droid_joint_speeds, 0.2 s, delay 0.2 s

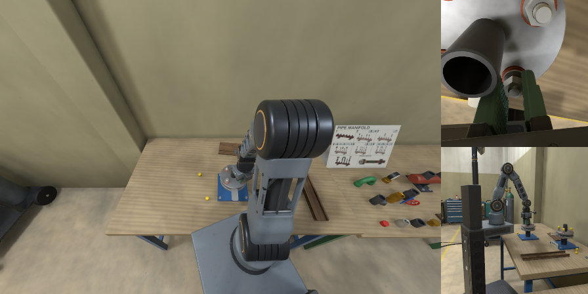R joints 19 11 143 1 27 -25, 320 -91 976, 0 0 -100, 9 -100 0, 18. Torso joints 583. Base. Head -21 48. Camera 13 138 1610, 63 -24 -74, -36 -93 0

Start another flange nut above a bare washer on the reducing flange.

[0.00, 0.03, -0.02, 0.00, 0.03, 1.98, 1.00, 0.000, 0.000, 0.000, 0.00, 0.00, 0.00]
